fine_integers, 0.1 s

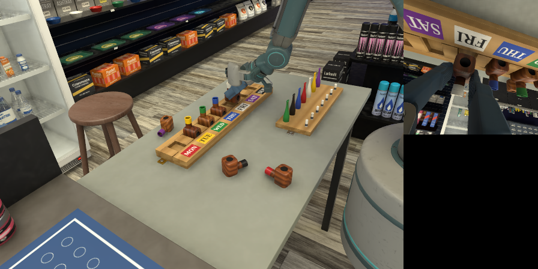R 676 -1 78, 67 22 -71, -29 96 2, 37. Base. Camera -75 642 559, 69 -47 -55, -60 -80 -8
67600,-93,7839,-3382,23365,1676,3683,0,0,0

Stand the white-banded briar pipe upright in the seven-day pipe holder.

68174,25,7720,-3379,23371,1679,2696,14,-3,1
